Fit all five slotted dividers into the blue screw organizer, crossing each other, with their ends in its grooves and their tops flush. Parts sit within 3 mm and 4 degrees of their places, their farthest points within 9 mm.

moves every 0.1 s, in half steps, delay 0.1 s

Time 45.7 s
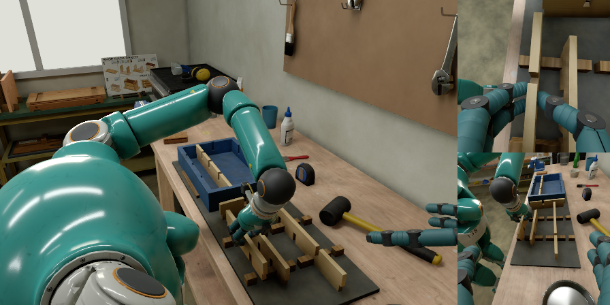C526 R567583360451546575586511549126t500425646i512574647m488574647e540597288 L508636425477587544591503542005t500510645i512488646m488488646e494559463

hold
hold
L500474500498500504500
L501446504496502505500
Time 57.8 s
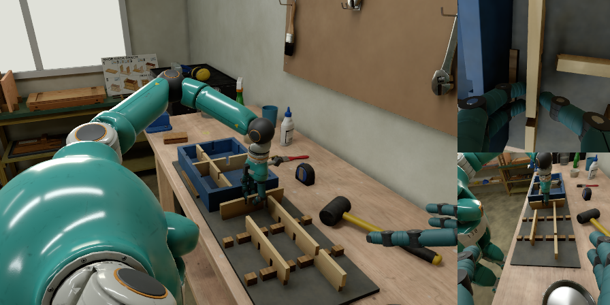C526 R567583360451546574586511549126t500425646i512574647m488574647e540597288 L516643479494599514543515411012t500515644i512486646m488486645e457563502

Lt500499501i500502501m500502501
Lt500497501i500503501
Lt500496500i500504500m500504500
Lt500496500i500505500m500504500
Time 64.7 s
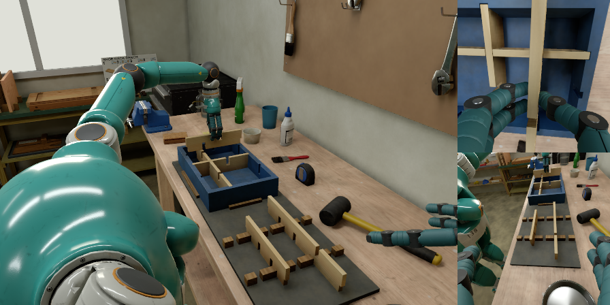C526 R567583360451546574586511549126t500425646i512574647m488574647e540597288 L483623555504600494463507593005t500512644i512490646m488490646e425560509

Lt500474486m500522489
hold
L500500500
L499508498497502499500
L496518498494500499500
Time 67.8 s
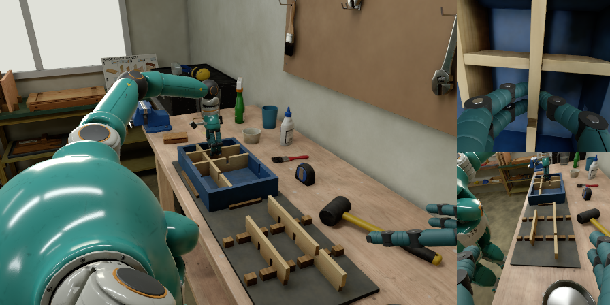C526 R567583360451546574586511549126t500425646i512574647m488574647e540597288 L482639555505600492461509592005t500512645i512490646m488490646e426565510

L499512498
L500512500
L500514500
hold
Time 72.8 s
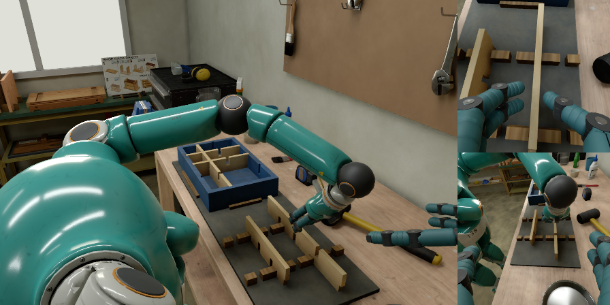C526 R567583360451546574586511549126t500425646i512574647m488574647e540597288 L546633434474582551591503541022t500520645i512481646m488481646e501565444

L501522504
L501532504
L501534502
L500532500
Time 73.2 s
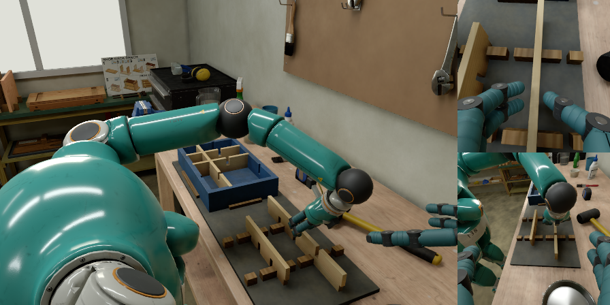C526 R567583361451546574586511549126t500425646i512574647m488574647e540597288 L546638435474582551591503541022t500520645i512481646m488481646e502568444

L500528500
L500518500
L500508500
hold
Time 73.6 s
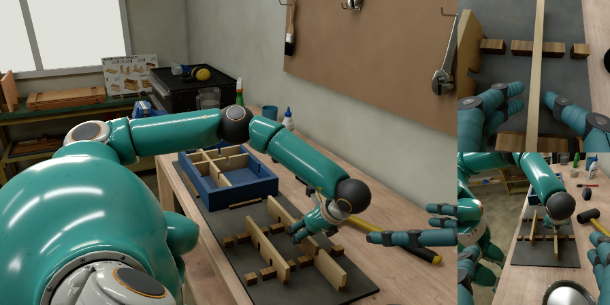C526 R567583360451546574586511549126t500425646i512574647m488574647e540597288 L546643435474582551591503541022t500520645i512481646m488481646e502571443

hold
Lt500496500i500504500m500504500
hold
Li500504500
Lt500496500i500504500m500504500
Li500504500m500504500
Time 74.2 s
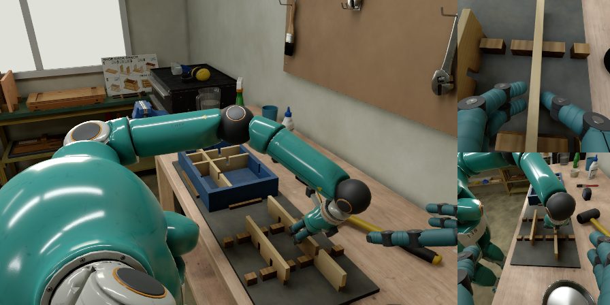C526 R567583360451546574586511549126t500425646i512574647m488574647e540597288 L546643435474582551591503541015t500516645i512485646m488484646e502571443

Lt500496500i500504500
Lt500496500i500504500m500504500
Lt500501500i500499500m500504500
Lt500494497i500505498m500504498
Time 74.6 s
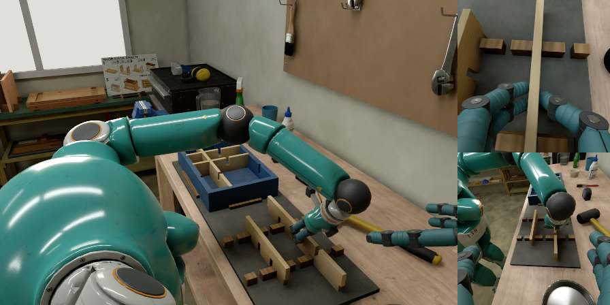C526 R567583360451546574586511549126t500425646i512574647m488574647e540597288 L546643435474582551591503541009t500513646i512488647m488488647e502571443

Lt500483491i500514494m500512494
Lt500473485i500521490m500519490
Lt500473484i500521489m500521489
L500496500
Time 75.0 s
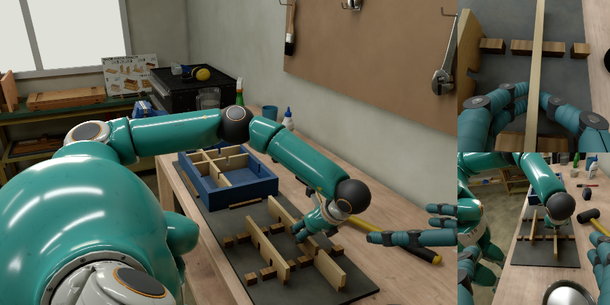C526 R567583361451546574586511549126t500425646i512574647m488574647e540597288 L546644435474582551591503541005t500512644i512489646m488489646e502571443

L500482500t500474485i500521489m500521490
L500466500
L500460500
L500462500
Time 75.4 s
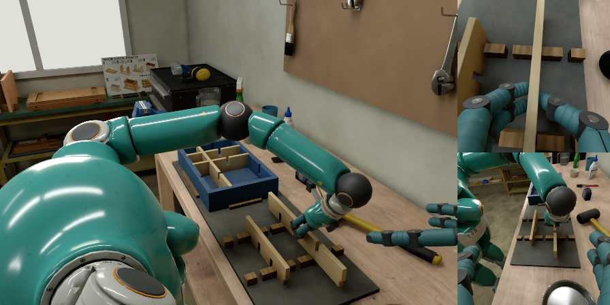C526 R567583360451546575586511549126t500425646i512574647m488574647e540597288 L546639435475582551591503541005t500511644i512489646m488489646e502569444

L500476500
hold
hold
hold
L502474499e498478494
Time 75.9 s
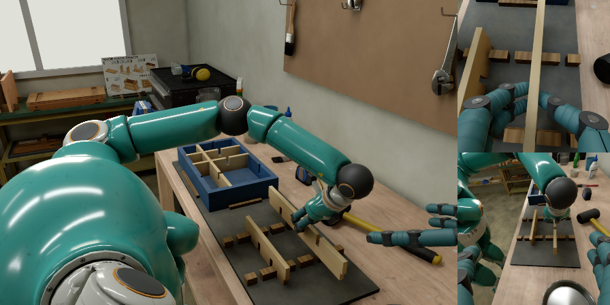C526 R567583360451546574586511549126t500425646i512574647m488574647e540597288 L546635435474582551591503541005t500511644i512489646m488489646e501566444

L499446503499500503500e492454491
L487434524e483444514
L475438549e474438540
L463454577e465436561
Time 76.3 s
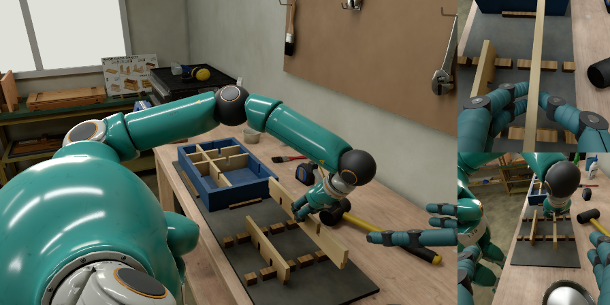C526 R567583360451545575586511549126t500425646i512574647m488574647e540597288 L545625437474582551591504541005t500511644i512489646m488489646e499558445

L456472591500498500500e458446576
L452482599e452460582
L452488599
L452492599
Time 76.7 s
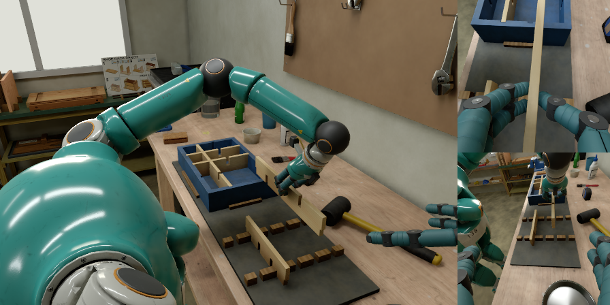C526 R567583361451545574586512549126t500425646i512574647m488574647e540597288 L537619453474582551591504541005t500511644i512489646m488489646e490546461

L452498599
L453500601
L453498601501500502500
L452498599
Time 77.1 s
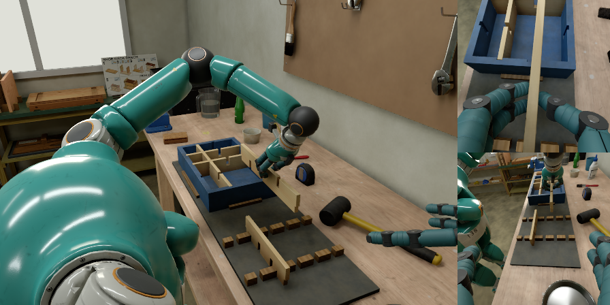C526 R567583361451545575586512549126t500425646i512574647m488574647e540597288 L525618478474582551591504541005t500511644i512489646m488489646e478543477

L454500598501498502500e440496551
L454500598e438504551
L454498598
L452502599
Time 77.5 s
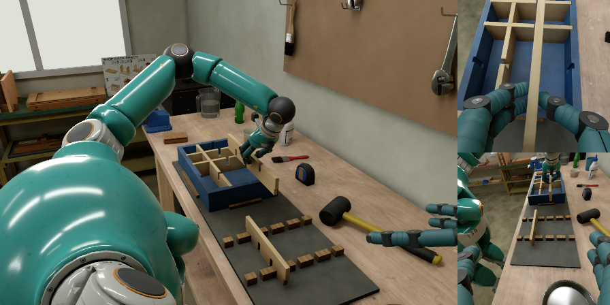C526 R567583360451545575586512549126t500425646i512574647m488574647e540597288 L514618500472581551591505542005t500511644i512489646m488489646e464543490

L452512599
L458518590
L463522579501500502500
L470522562
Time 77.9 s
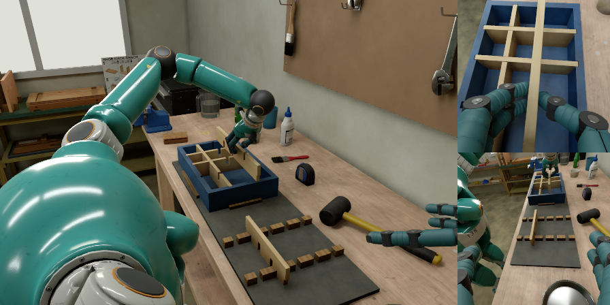C526 R567583361451546575586512549126t500425646i512574647m488574647e540597288 L504620521472581551591505542005t500511644i512489646m488489646e451546499

L481516543500500500500
L490508521
hold
hold
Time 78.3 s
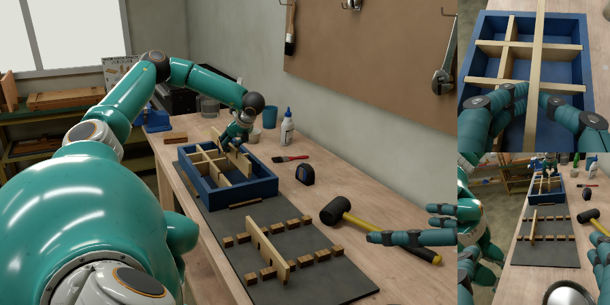C526 R567583361451546575586511549126t500425646i512574647m488574647e540597288 L499624531471581551590505542005t500511644i512489646m488489646e446549502

hold
hold
hold
L502508499
L501518497
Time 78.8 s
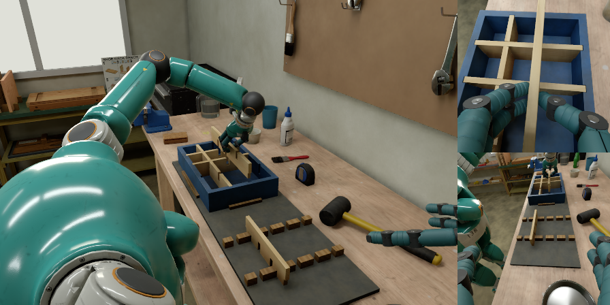C526 R567583361451546574586511549126t500425646i512574647m488574647e540597288 L499624531471581551590505542005t500511644i512489646m488489646e446549502

L499524498e510502498
L500524500
L502520499t500475486i500522489m500522489
L500518500
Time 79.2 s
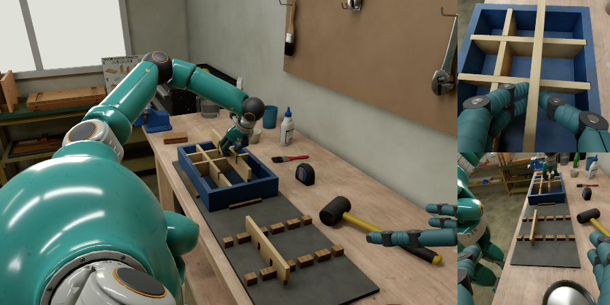C526 R567583361451546574586512549126t500425646i512574647m488574647e540597288 L499628531471581551591505542005t500511644i512490646m488489646e448550501

hold
L497504499i500520490
L497502499500498500500
hold
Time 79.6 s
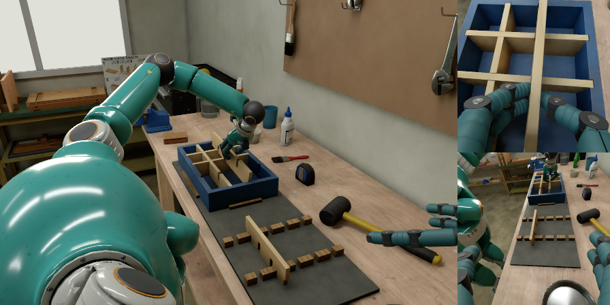C526 R567583361451546574586511549126t500425646i512574647m488574647e540597288 L499630531471581551591505542005t500512644i512491645m488489646e449551501

L499500498
hold
L499500498501500497500
L497500499502500496500
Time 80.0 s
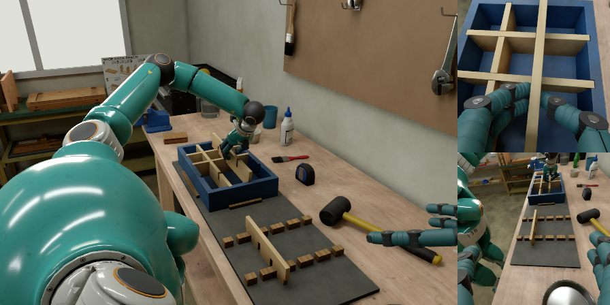C526 R567583361451546574586511549126t500425646i512574647m488574647e540597288 L499631531471581551590506543005t500512644i512491645m488489646e449551501

L497498499502500496500
L497498499502498496500
L497500499501498494500
L499500498501500494500
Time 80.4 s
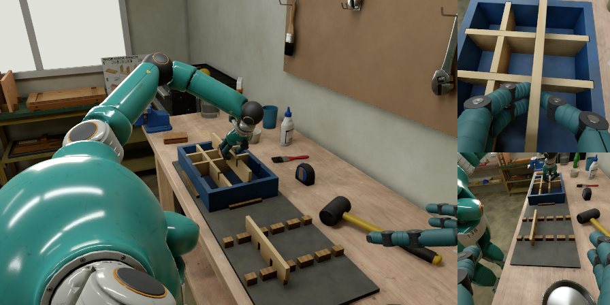C526 R567583361451546574586511549126t500425646i512574647m488574647e540597288 L499631531473581552590503543005t500512644i512491645m488489646e448551502

L497500499502500496500
L497500499502500496500
L497500499502498496500
L497500499502498496500
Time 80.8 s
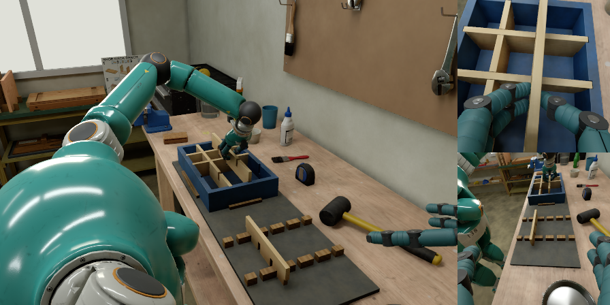C526 R567583361451546574586511549126t500425646i512574647m488574647e540597288 L499631531476581553591500542005t500512644i512491645m488489646e446551502

L499500498504500495500
L500500500504500495500
hold
Lt500474485i500519491
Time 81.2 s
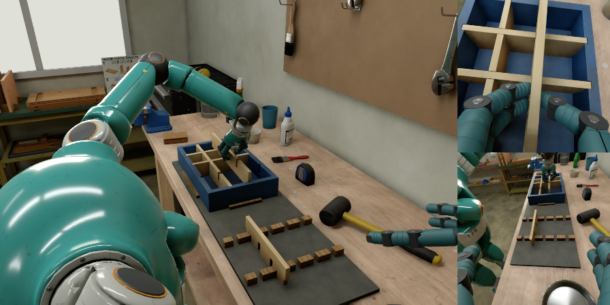C526 R567583361451546574586511549126t500425646i512574647m488574647e540597288 L499631530478581554590496543005t500512644i512491645m488489646e445550503

hold
hold
L500498500501500497500
hold
L500500500501500497500
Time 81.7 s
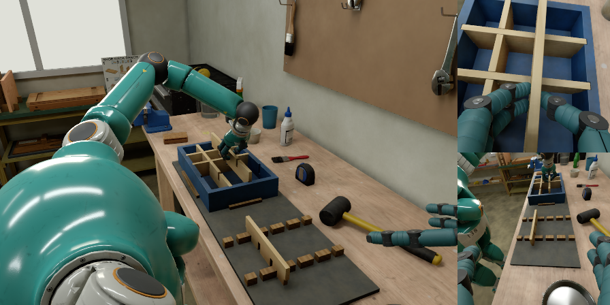C526 R567583361451546574586511549126t500425646i512574647m488574647e540597288 L499630531479581554590495543005t500512644i512491645m488489646e445550503

L500500500501500497500
hold
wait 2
L500502500
L500504500
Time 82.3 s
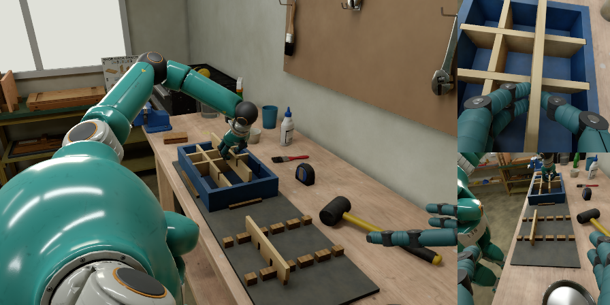C526 R567583361451546574586511549126t500425646i512574647m488574647e540597288 L499630531480581554590494543005t500512644i512491645m488489646e444550503

L500508500
L500512500
L499512498
L500508500
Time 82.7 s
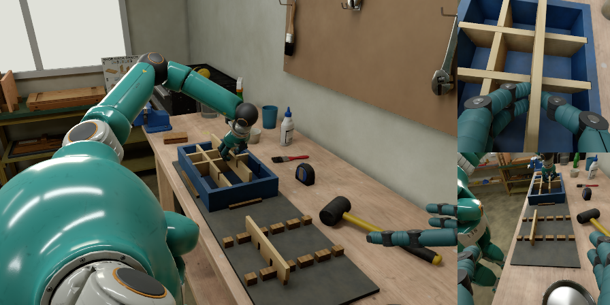C526 R567583360451546574586511549126t500425646i512574647m488574647e540597288 L499632531479581554590494543005t500512644i512490646m488489646e445551503

hold
hold
hold
L500500500t500486494i500510496m500511495
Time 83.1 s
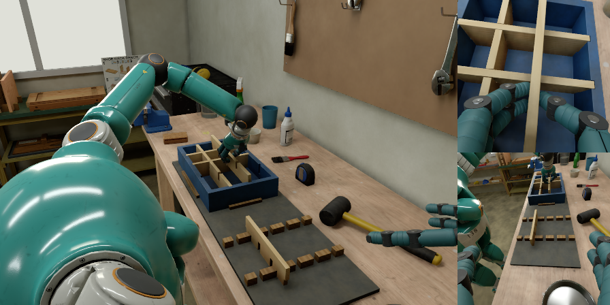C526 R567583360451546574586511549126t500425646i512574647m488574647e540597288 L498633531480581555590494543005t500512644i512490646m488489646e445551503

Lt500500499i500501500m500501500
Lt500501500i500499500m500499500
L500498500t500503500i500498500m500498500
Lt500503500i500497500m500497500
L500494500t500508500i500490500m500491500
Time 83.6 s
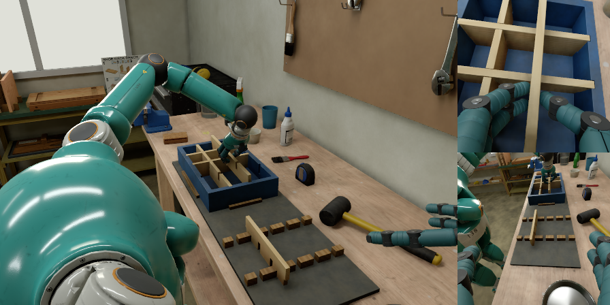C526 R567583360451546574586511549126t500425646i512574647m488574647e540597288 L498633531480581555590494543010t500514645i512488646m488487646e444551503

L500472500t500516500i500482500m500483500
L500452500500502500500t500523500i500476500m500476500
L497456502496512501500t500527500i500473500m500473500
L493472505490524502500t500522500i500477500m500477500
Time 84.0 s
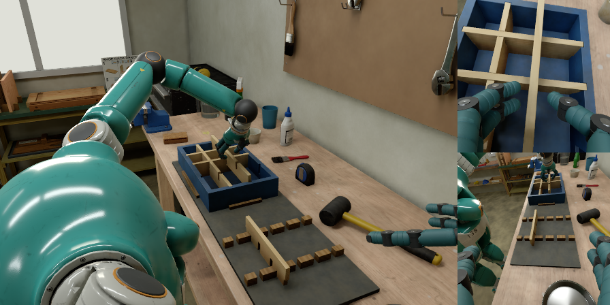C526 R567583361451546575586511549126t500425646i512574647m488574647e540597288 L499627531480581555591494542039t500529645i512473647m488473646e442549503

L493486507486532500500
L496494508486534500500t500507500
L493498507486534500500
L493500507486536500500
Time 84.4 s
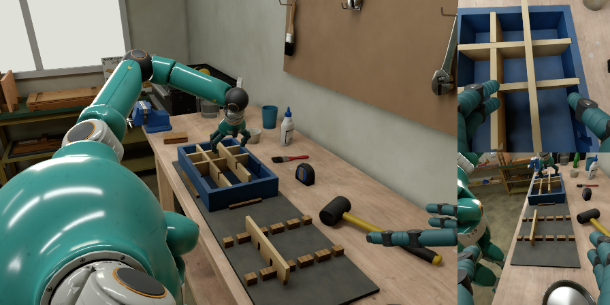C526 R567583361451546575586511549126t500425646i512574647m488574647e540597288 L498623532491586550597497522082t500550645i512451647m488451646e433549505

L494500509484536499500
L494500509484536499500
L494498509486536500500
L496500508485534503500
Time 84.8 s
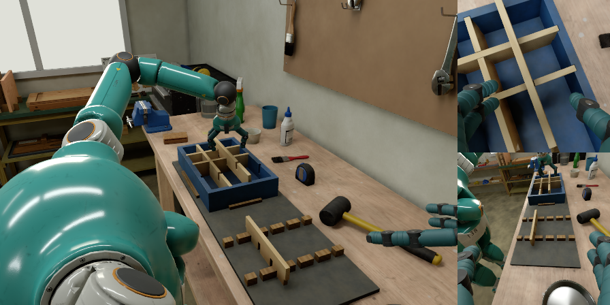C526 R567583360451545575586511549126t500425646i512574647m488574647e540597288 L496623533504591541600498495084t500552645i512450647m488450646e422551506

L496500508486534505500
L496500508487536506500
L494500509487536506500e493498497
L496502508488536508500
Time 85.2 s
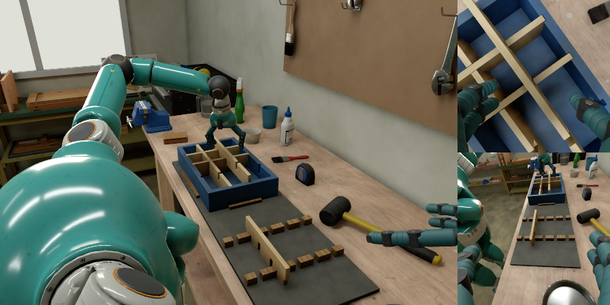C526 R567583360451546575586511549126t500425646i512574647m488574647e540597288 L495623535510595529595500469084t500552645i512450647m488450646e418553507

L496502508488536508500
L496502508488536511500
L497502509488536511500
L497502509490536510500
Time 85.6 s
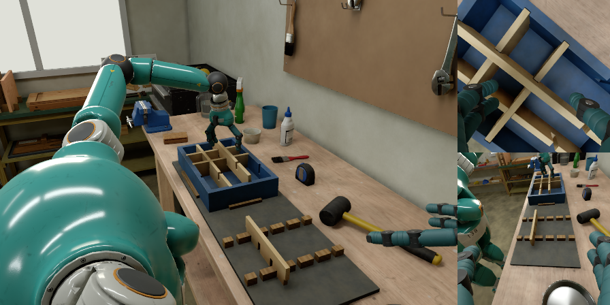C526 R567583360451546575586511549126t500425646i512574647m488574647e540597288 L494624536510598517583501445085t500552645i512450647m488450646e418552507

L496502508488536508500
L497502507490534510500
L498502508491534511500
L497504507492530510500
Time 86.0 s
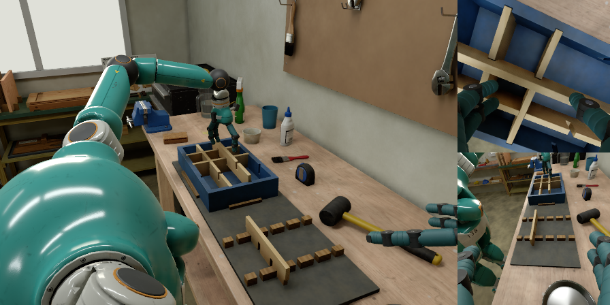C526 R567583360451546574586511549126t500425646i512574647m488574647e540597288 L493624538506600507566501425085t500552645i512450647m488450646e422553507

L498504504496524508500
L498502504496516505500
L499500503498508504500
hold
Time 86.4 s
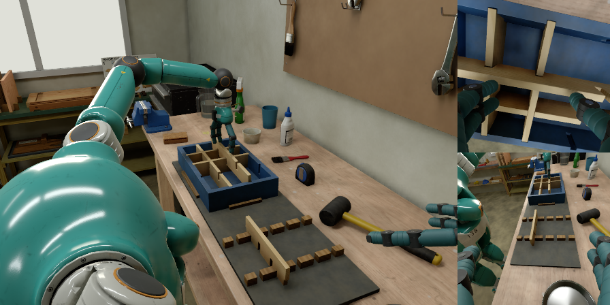C526 R567583360451546574586511549126t500425646i512574647m488574647e540597288 L493625539501600502551501414085t500552645i512450647m488450646e426554507

hold
hold
L500502500
L500508500
L501512502
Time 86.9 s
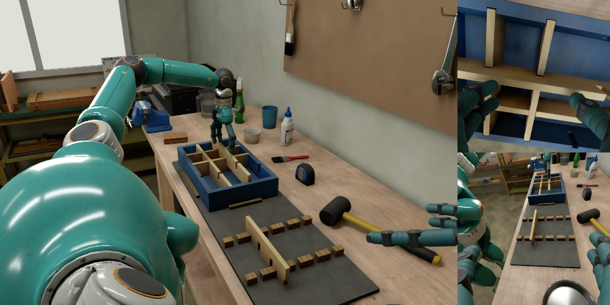C526 R567583360451546574586511549126t500425646i512574647m488574647e540597288 L493625539500600502550502413085t500552645i512450647m488450646e427554507

L501512502500502500500
L501510502
L500510500
L503512501
